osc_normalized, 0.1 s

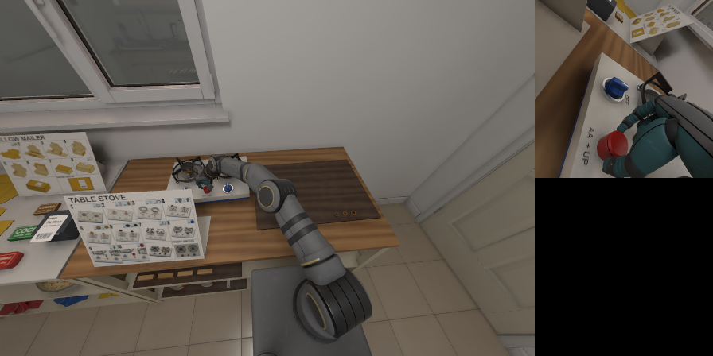R 565 390 86, 0 0 -100, 43 90 0, 21, tips 9 15 105, 16 61 105, 6 37 59. Base. Head -6 49. Camera 18 152 754, 66 -7 -75, -10 -100 0

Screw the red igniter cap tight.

[0.000, 0.000, 0.000, 0.000, 0.000, 0.000, 0.70, -0.015, 0.020, 0.000, 0.015, -0.018, 0.000, 0.000, 0.000, 0.000, 0.000, 0.000, 0.000, 0.000, 0.000]
